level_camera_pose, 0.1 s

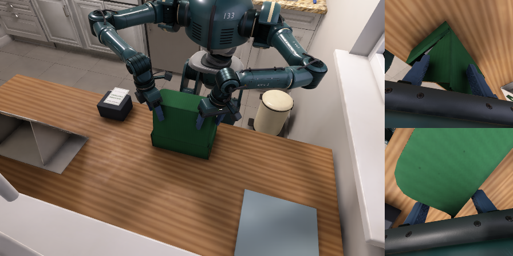R -121 640 640, 19 98 -5, 55 -15 -82, 71. L 76 638 584, -20 98 5, -90 -16 -41, 70. Base. Camera 1621, 2 75 66, 100 -3 0
R470660410519598495555485418071 L519659396480598505410484459070 B500500500

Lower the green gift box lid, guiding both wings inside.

R474660410519598495555485418070 L515660398480598505410484459070
